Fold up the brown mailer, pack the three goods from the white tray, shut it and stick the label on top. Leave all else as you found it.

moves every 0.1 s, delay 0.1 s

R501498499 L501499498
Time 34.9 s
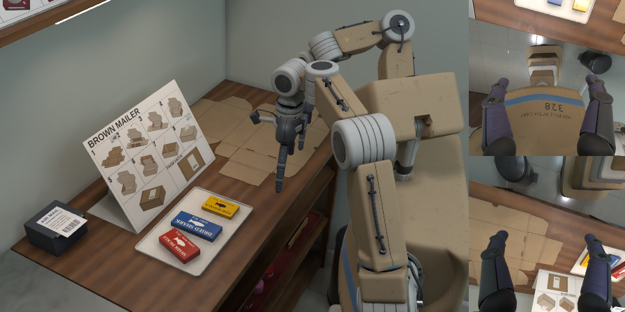C536 R549717587500600500474500404126t500426646i500574647e603638592 L526685500500600500526500597126t500575646i500426647e552627440

B500498496
B500492484
R501499499 B499485469
B498479455
B497474444
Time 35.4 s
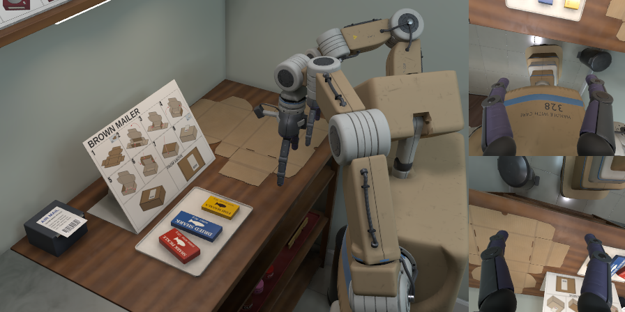C536 R558717594500600500467500406126t500426646i500574647e611638594 L529685508500600500532500595126t500575646i500426647e552627446

B497469435
B497466430
B497467430
B497468432
B497470438
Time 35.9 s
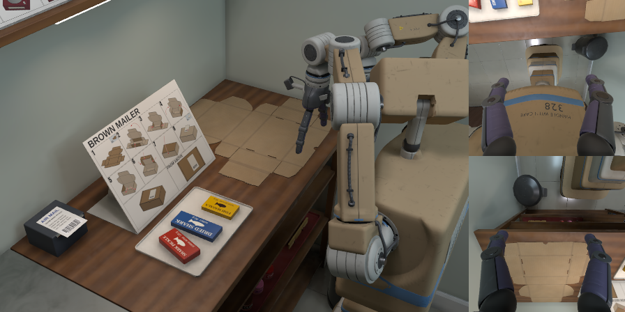C536 R597718614500600499445499417126t500426646i500574647e646638601 L548685538500600500555500584126t500575646i500426647e554627470

B497475449
B498482462
B499489477
hold
hold
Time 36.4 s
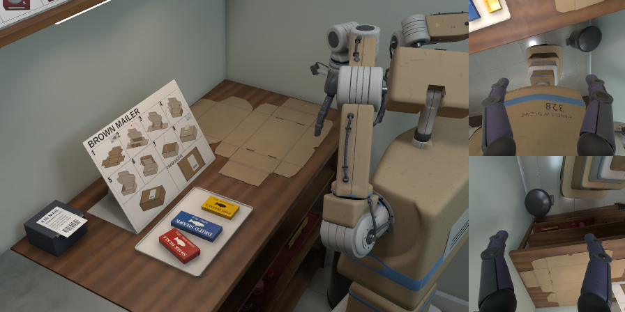C536 R622717621500600500433500426126t500426646i500574647e672638600 L562685553500600500566500575126t500575646i500426647e558627487

hold
hold
R500500508501503503500 L487505492508496488500t500498500i500503500
R497500516502506505500 L470511484516492476500t500488500i500512500
R493499518503507506500 L458514479520489470500t500488500i500512500e368524454
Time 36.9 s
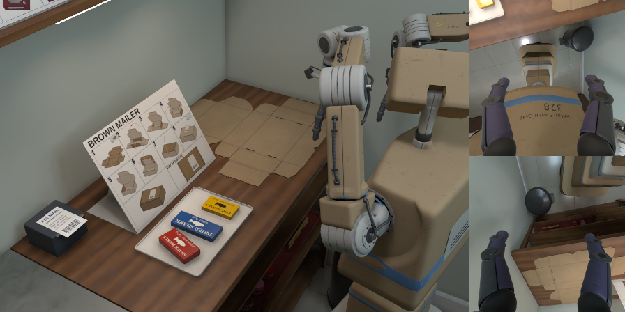C536 R622718624497600500431498428126t500426646i500574647e673639601 L559687551512599508562486577126t500573646i500428647e550625484

R494499520503508507500 L457515478520487467500t500489500i500511500
R497500522503509508500 L459515480518486465500t500493500i500511500
R498501525503509509500 L459517480517485461500t500494500i500511500
R497502525503510510500 L457520481515485457500t500495500i500510500
R495502524503511510500 L456520483513485456500t500494500i500504500
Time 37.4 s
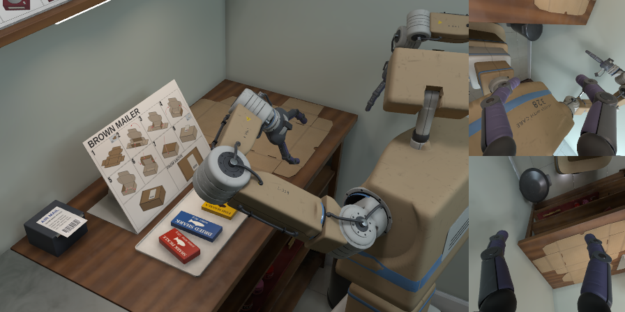C536 R618719637483598506421489439126t500426646i500574647e678645604 L536695541561563549512432572093t500557646i500447647e491655452

R495503524502511510500 L456520486509485455500t500493500i500503500
R495503524502512511500 L458520489506486455500t500502500i500504500
R495504523502513512500 L460520495503488455500t500493501i500519499e503552482
R495505521501513512500 L464519500500489457500t500498500i500501500
R495506519500513513500 L467518505497491458500i500500499
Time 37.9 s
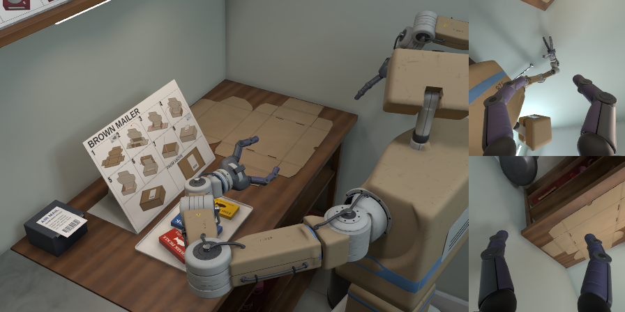C536 R614721650465593514413473458126t500426646i500574647e683655608 L514705537569498572439445557074t500550647i500460647e485693428

R494506518500514513500 L471516509494492459500t500500499i500491500
R493507515499515514500 L477514516491493462500
R493508513498516514500 L481512522488494463500
R492509511497516514500 L486510528485495465500
R490510509495516515500 L490509532483495468500
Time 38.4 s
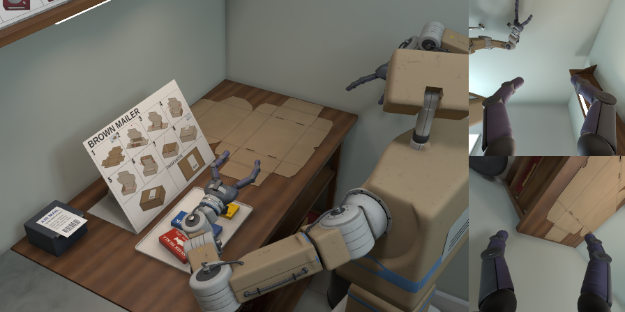C536 R609726660446581524416448487126t500426646i500574647e691675612 L498713547542470586414518548080t500549646i500452647e488715433

R488511508494516516500 L494508536481495469500
R485510507493516515500e494555506 L497506539481495470500
R482511505490517515500e492540503 L500506542480494469500
R481510505489517515500e493529501 L503506542480493469500
R477510505487518516500 L505507542480492468500
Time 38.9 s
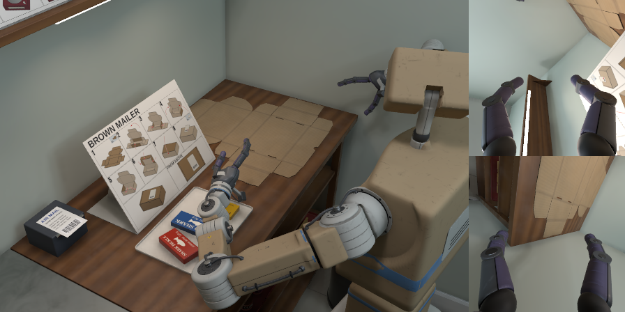C536 R600731664434569530433428518126t500426646i500574647e689697615 L495718566519482597436572526080t500549646i500452647e488718441

R474510506486517516500 L506507541482492468500
R470509507484517516500 L507508540483491466500
R467508508482517516500 L507509538484490464500e504499541
R464507509481517516500 L507510535487489462500e507499540
R461506510480517515500 L507511532488489461500e511502540
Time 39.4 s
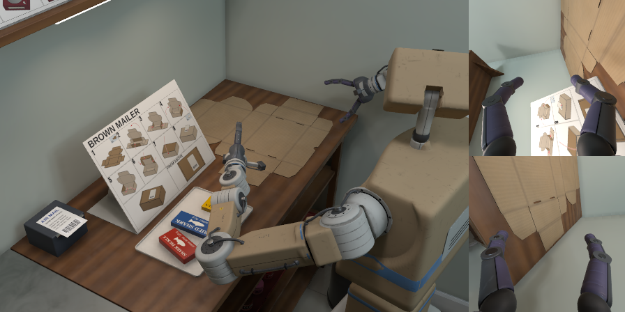C536 R584737669426559533468426559126t500426646i500574647e680712617 L497724588500507600494600493080t500549646i500452647e489719459

R459506511479517514500 L506512529489488460500e513504538
R459506512478517514500 L505514525491487460500e515505535
R458504513478517513500 L504513521492487460500
R457503513478516513500 L503513518493487459500
R457503514478516513500 L502514515494486460500
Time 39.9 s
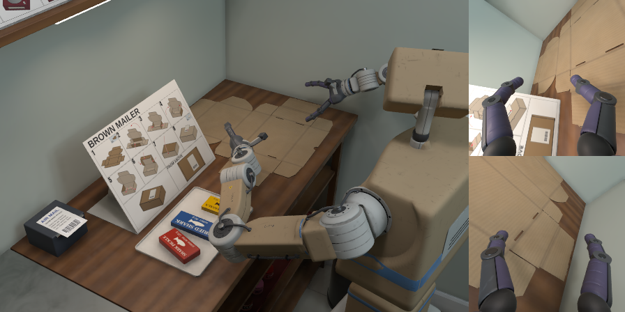C536 R561741677422553533508456589126t500426646i500574647e657722620 L498733602490528596567573486080t500549646i500452647e496722478

R458503515479516512500 L501515513494485461500
R460502514480515511500 L501514511494484463500
R461502513480514510500 L501514510495484464500
R464502512481513509500 L500513508495484468500e516497521
R467502511483512509500 L500512507495485471500
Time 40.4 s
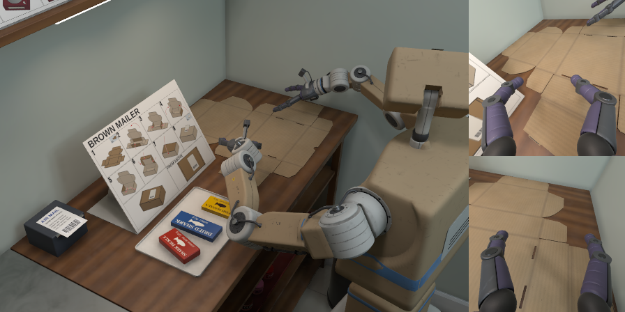C536 R538744685421551533538499592126t500426646i500574647e631719620 L498743610490545589599509507080t500549646i500452647e506726491

R479504507490508506500 L501510504497490481500
R493507501 L501511500
R501505498 L500506498
hold
hold
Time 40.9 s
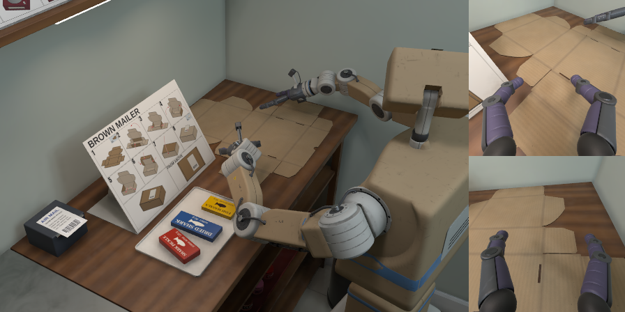C536 R530748688420550534546514588126t500426646i500574647e619710619 L498748611490550586597487519080t500549646i500452647e511726495

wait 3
L501497498
L502497498
L501497498
hold
L501498498
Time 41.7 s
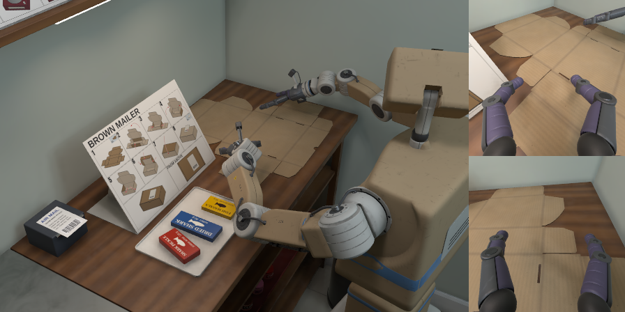C536 R530748688420550534546513588126t500426646i500574647e619710619 L498748611490550586597487519080t500549646i500452647e511726495

hold
hold
R499510498500507500500 L501511500
R497522498499513500500 L503523502
R497522497500510500500 L503523502
R500514496 L501515499
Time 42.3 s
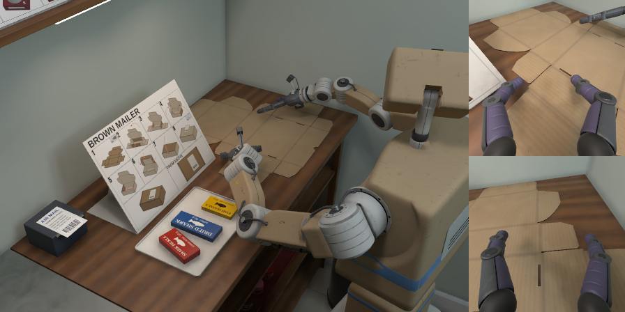C536 R529754689425550542556514582126t500426646i500574647e619717616 L499755612490550586597487519080t500549646i500452647e512728495

R503507494500501500500 L504508498
R505501491 L508502498
R510500486500499500500 L513499495
R515500483500497500500 L516499492500501499500i500501500
R521499480499495500500 L520499487e499510490
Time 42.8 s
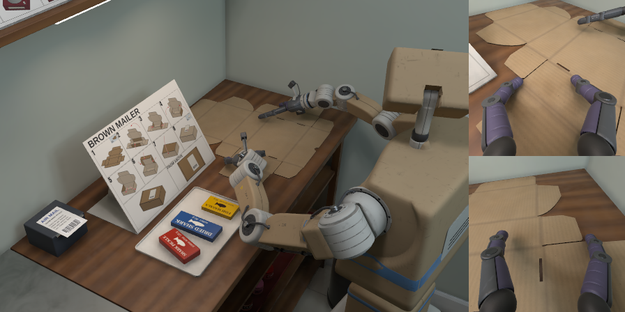C536 R532757685425550543556513582126t500426646i500575646e622725614 L503758612490550586597487519082t500549646i500450647e514731495

R526499477499495500500 L523499481500501500500e499513486
R530499475499495500500i500498501 L526500477500502500500i500503500e501516483
R533499474499495501500e536515495 L529500476i500503500e503516483
R535499473499495501500i500497501 L532500474500502499500i500504500e505516483
R536499472499495500500 L533500473e506516483
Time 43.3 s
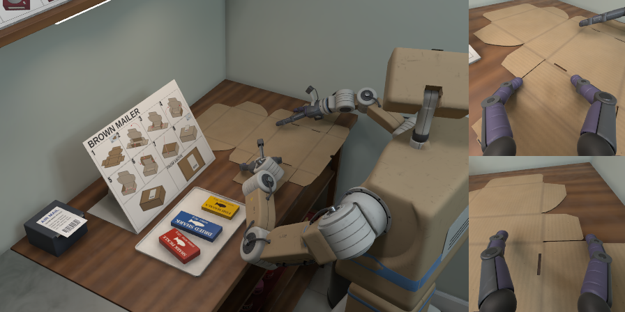C536 R547757673422550537549513586126t500425646i500575646e640735611 L517758601492550586598487516081t500549646i500451646e515739486

R536499472499495500500 L532500474e506514484
R535499473500495500500 L531500476500501499500e506512486
R532499475500495500500 L528500477500502499500
R526499478499495500500 L523500479500502500500
R520499479499495500500 L517500480
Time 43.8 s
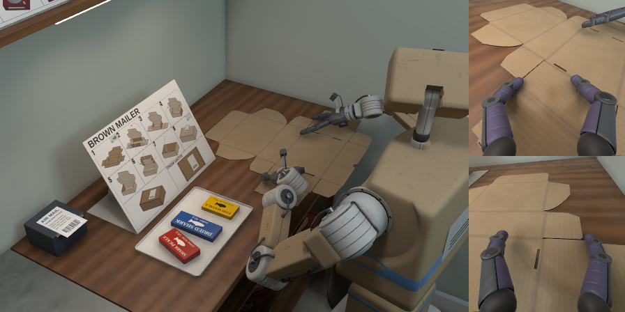C536 R566757660419550531542513590126t500425646i500574647e660740606 L534758589494550587598487514080t500549646i500452646e518747477

R515499479499495500500 L512500480500501499500i500502501
R508499478500495500500 L504500479500502499500
R501499477500495500500 L498500478e493502484
R495499477499495500500 L492501478500501500500
R492499478499495500500 L490501479500501500500i500499500
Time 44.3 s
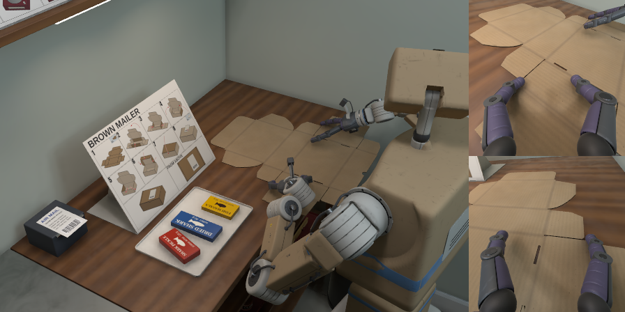C536 R571757649416550523534513593126t500425646i500575646e669742602 L537757578496549587598487512078t500549646i500454647e518750469

R492499480499495500500i500498501 L489500480499502500500
R494499483500496500500 L490500483i500497500
R496499487500496500500 L492500487500501499500
R498498491499496500500i500496502 L495499490500501499500i500497499
R497494499499497500500i500495502 L493495494
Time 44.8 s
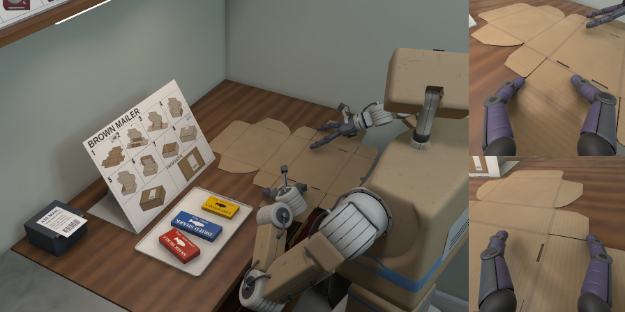C536 R568757640415550517526513596126t500426646i500576646e668743601 L532758569499550587599487509078t500549646i500454647e514749460

R496490503500498500500 L491491498501501500500
R498486494500497500500i500498501 L490487501504503499500i500499500
R500485479501494499500i500501500 L492485503508506498500
R499491470503490499500i500502499 L493485503510507498500i500501500
R496497466503487499500 L492485503511507499500i500501500
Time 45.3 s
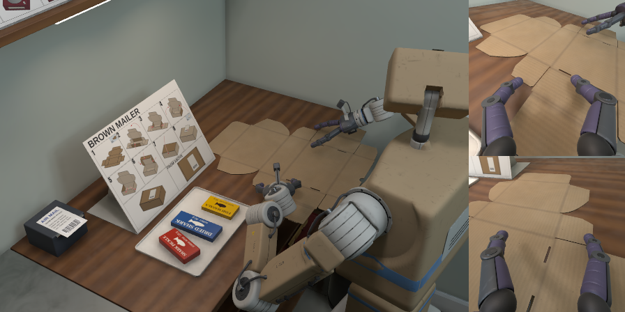C536 R566752634415551510518512598126t500426646i500573647e667740604 L528752570505543590599485502081t500549646i500451646e510747457

R494500466503487498500 L492485504511506499500
R493500465503486498500e498495505 L492485504511507498500
R493501465503486498500e500492507 L493486504511507498500
R494501465503486498500e496494507 L493486504511507498500
R494500465503486498500e493496507 L492486503511506498500
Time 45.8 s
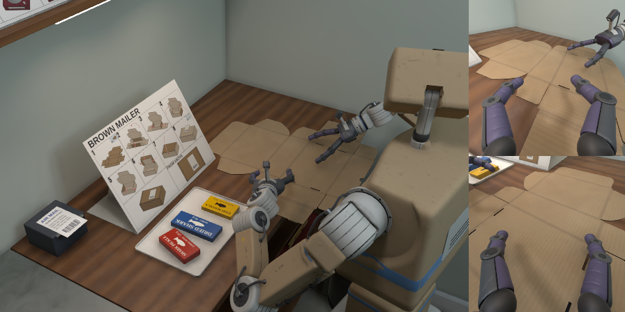C536 R563753615416554492494505600126t500426646i500574647e667738606 L524744573518524595598483486080t500549646i500452646e509746453

R494500465503486499500e494493509 L492485503511506499500
R494500464503486499500e491494509 L492485503511507499500
R494501467503487498500e488494509 L493485504511507498500
R496502480502491499500e493494506 L493485504511507498500
R499503492e500496503 L493486504510506498500
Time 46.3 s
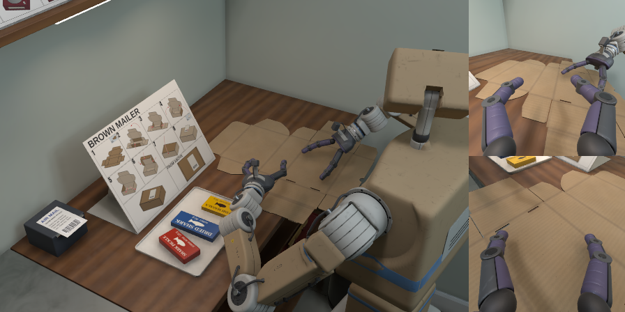C536 R560754597422557475470500595126t500426646i500574647e664735610 L520736575531504595594485470080t500549646i500452646e507745454

R501502498 L497492502506503499500
L499496500
hold
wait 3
R501498499 L501499500
R502497499 L501500500
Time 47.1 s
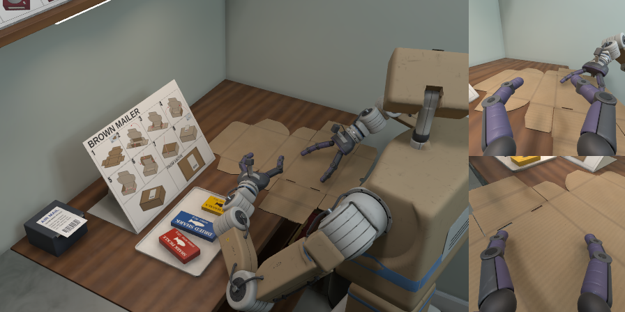C536 R560755597422557474468500595126t500426646i500574647e664734610 L519734576535496594593486465080t500549646i500452646e507744456

L501499499500501500500
hold
L500499499500500500500
hold
R500499498
Le499496500
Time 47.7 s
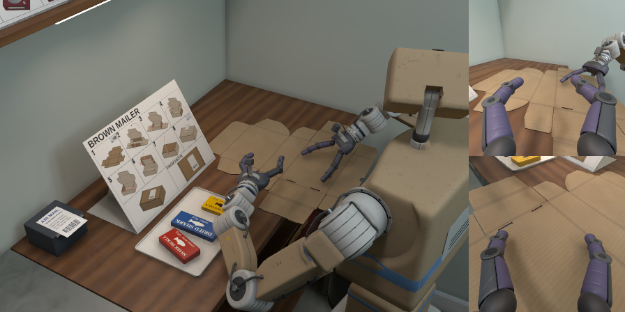C536 R561755597422557474468500595126t500426646i500574647e664734610 L519734577535496594593486465080t500549646i500452646e507744456

R500499499e499497497 Le499493499
Re500495496 L500500498e501492500
Re501494495 Le503491500
Re501492494 Le504488501
Re501491492 Le504486501
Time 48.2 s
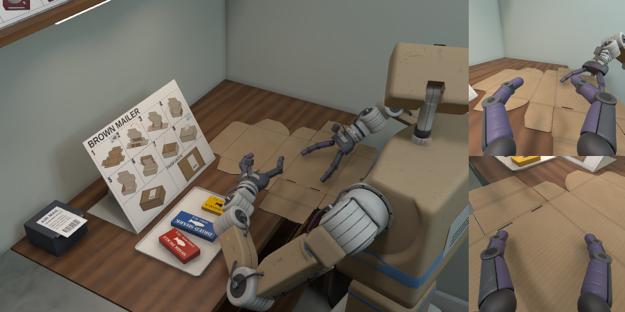C536 R560755597422557474468500595126t500426646i500574647e665732609 L519734576535496594593486465080t500549646i500452646e507741456

R501500498e501490492 Le505485502
Re501488492 Le505484502
Re501487492 Le505482502
Re500487492 Le504482503
Re499487492 L501499499e504482504
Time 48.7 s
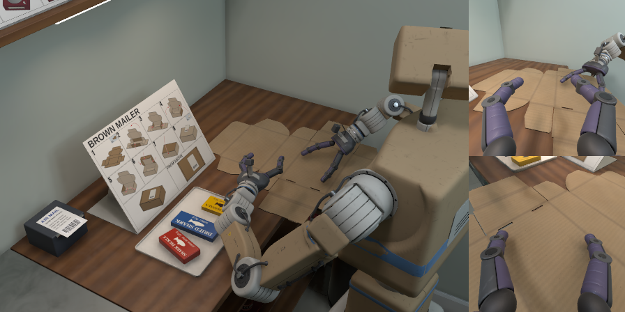C536 R561755596422557474468500595126t500426646i500574647e667726604 L519734576535496594593486465080t500549646i500452646e510733456

Re499487492 Le504482504
R500498499e499486493 Le504481505
Re498486493 L500498499e504481505
Re498487494 Le503482506
Re498488495 Le503484506
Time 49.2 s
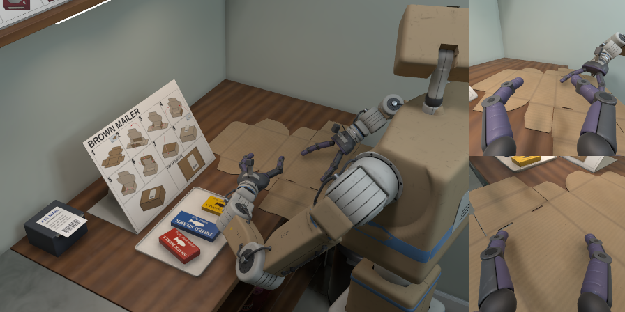C536 R560755596422557474468500595126t500426646i500574647e667718600 L519734576535496594593486465080t500549646i500452646e512722458

Re498490496 Le502487505
R501498499e498493497 Le501489504
Re498494498 L500497499e501492504
Le501494503
hold
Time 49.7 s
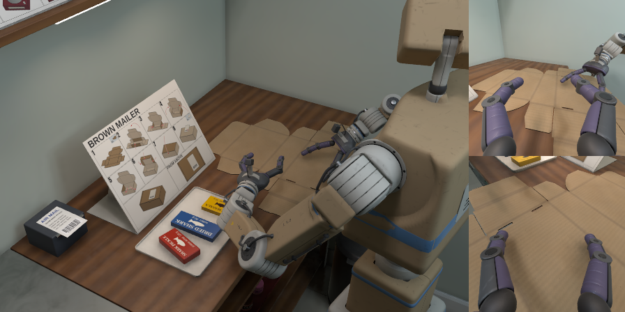C536 R561755596422557474468500595126t500426646i500574647e667713598 L519734576535496594593486465080t500549646i500452646e513716460

hold
hold
R504505501 L502499499
R507512502 L503500499
R506512501 L503501499
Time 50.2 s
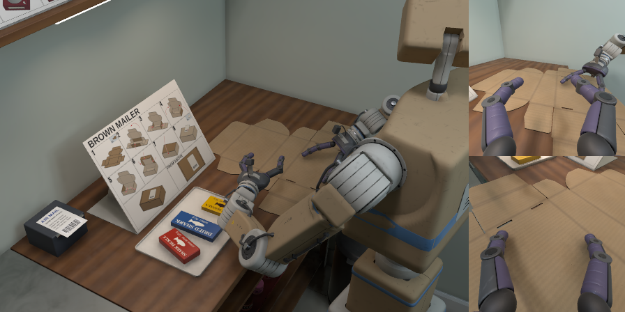C536 R562757597422557474468500595126t500426646i500574647e667713597 L519734577535496594593486465080t500549646i500452646e514715460

R503507499 L503501499
R502505499503500503500 L503501499
R502506498505500507500 L503501499
R503506498507500510500
R503506498509500512500i500501500
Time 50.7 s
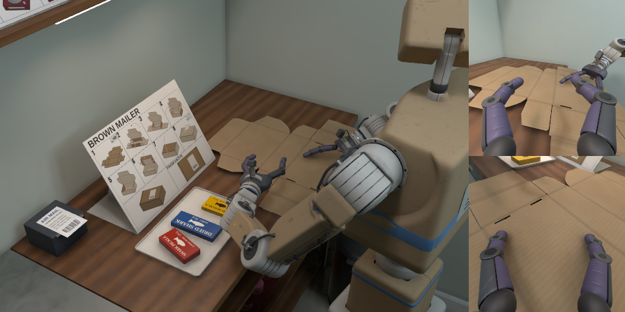C536 R562759597417550476469493595126t500425646i500574647e670714594 L521735576535496594593486465080t500549646i500452646e514716460

R502506498509501513500
R502506498510501514500
R501507499510501514500t500501501
R501507499510501514500t500501501
R501506499510501513500t500502501
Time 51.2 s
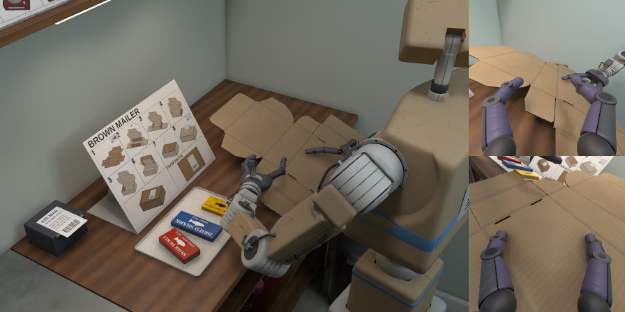C536 R563759597406528482474470592126t500425646i500574647e675717586 L521735576535496594593486465080t500549646i500452646e514716460

R500506500509502512500
R499506501508502511500t500501500
R499506501507502509500 L501499502
R498505501505502505500 L509500513498503500500
L517500525496506501500
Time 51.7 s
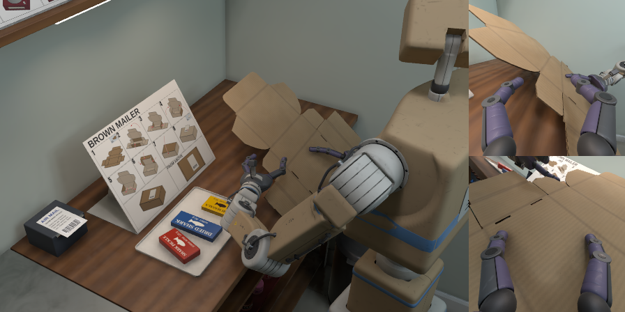C536 R564759596402509485483453587126t500425646i500574647e674720582 L521736577536497593592486464080t500549646i500452646e515716461

L521500530495506502500
R497504502500501498500 L520500527496504502500
R497503502497501493500 L512501516497503502500
R497503502494501488500i500499500 L503503506498502501500
R497503502494501487500 L500504501498501500500
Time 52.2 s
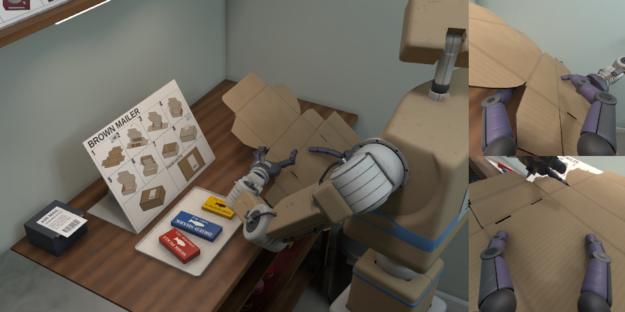C536 R564759596402513485480457588126t500425646i500575646e674720582 L530737590544504590589486457081t500549646i500452646e515711476

R497503502493501486500 L500504501499501501500
R497503502492501485500t500502500 L501506501500501504500
R497503502492501485500 L501507500500502507500i500504501
R497503501492500485500 L502507498500502508500i500506501
R498504501491500485500 L503508498501502508500i500509501
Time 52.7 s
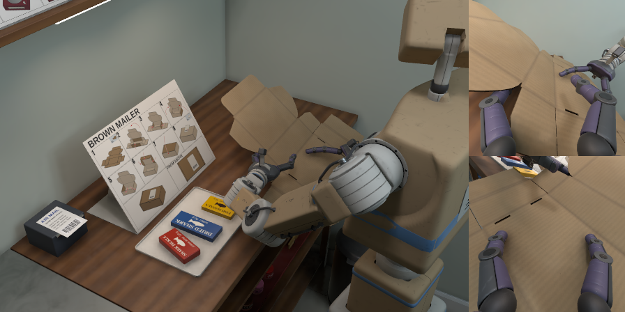C536 R563759597408535483473474592126t500425645i500575646e676717585 L530741590545508589589491455086t500549646i500446646e515710479

R498504501490500485500t500502501i500498501 L505509497501502510500i500511501
R499504501490500485500 L507509496502502513500i500512501
R499504501490500485500t500503502 L508510495503503515500i500514501
R499504500491500485500 L509510494503503515500i500514501
R500505500494500490500 L509506494503501514500i500515500
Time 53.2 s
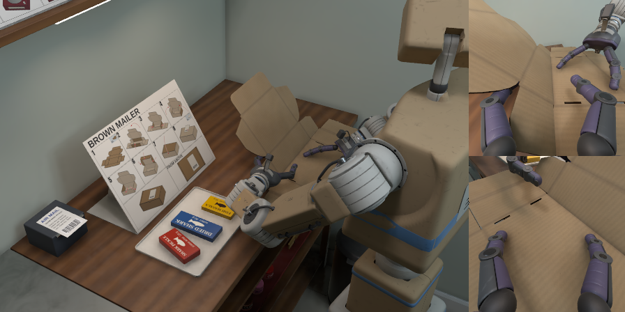C536 R562759597419554477469495595126t500424645i500574646e671714593 L532747589545516588587513453085t500549646i500447647e514709478

Ri500499501 L510502495503498514500i500514500
Rt500504502 L510501495503498515500i500514500
L510501494503498515500i500514500
Rt500504502 L509501495503498514500
L509502495503499514500e499503491
